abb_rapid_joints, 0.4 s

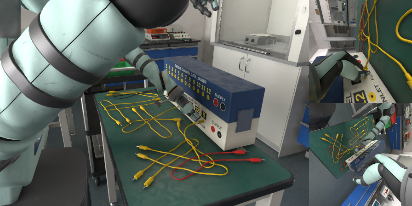R joints 135 54 -68 77 152 -121 -2, 497 -100 453, 46 -39 -80, 0 90 -44, 8, tips 13 25 105, 13 54 105, 6 37 63. L joints 104 65 -110 101 50 -6 1, 613 144 56, 65 0 -76, -6 100 -5, 0, tips 17 -31 104, 14 -48 105, 6 -38 52. Torso joints 179. Base. Camera 255 -554 458, 24 89 -39, 97 -26 -1
T_ROB_R: MoveAbsJ [135.5,53.7,-67.8,76.7,152.3,-121.5,-1.6], vmax, fine, tool0;
T_ROB_R: g_MoveTo 8.0;
T_ROB_R: Set_thumb [12.9,24.5,104.7];
T_ROB_R: Set_index [12.7,53.5,105.5];
T_ROB_R: Set_middle [5.5,36.6,62.9];
T_ROB_L: MoveAbsJ [103.7,65.4,-109.9,101.3,50.4,-5.9,1.3], vmax, fine, tool0;
T_ROB_L: g_MoveTo 0.0;
T_ROB_L: Set_thumb [16.9,-30.7,103.8];
T_ROB_L: Set_index [14.1,-48.2,105.1];
T_ROB_L: Set_middle [5.5,-38.0,52.4];
Set_torso [179.2];
Set_base [0.0,0.0,0.0];

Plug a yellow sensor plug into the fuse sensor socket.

T_ROB_R: MoveAbsJ [135.4,53.5,-67.8,76.3,152.2,-121.5,-1.8], vmax, fine, tool0;
T_ROB_R: g_MoveTo 7.7;
T_ROB_R: Set_thumb [13.0,24.5,104.7];
T_ROB_R: Set_index [13.0,53.9,105.8];
T_ROB_R: Set_middle [5.5,37.3,62.3];
T_ROB_L: MoveAbsJ [103.6,64.9,-110.0,100.4,50.4,-5.8,1.2], vmax, fine, tool0;
T_ROB_L: Set_thumb [16.1,-55.3,92.7];
T_ROB_L: Set_index [18.6,-23.6,92.5];
T_ROB_L: Set_middle [5.5,-37.6,52.8];
Set_base [0.1,0.0,0.0];
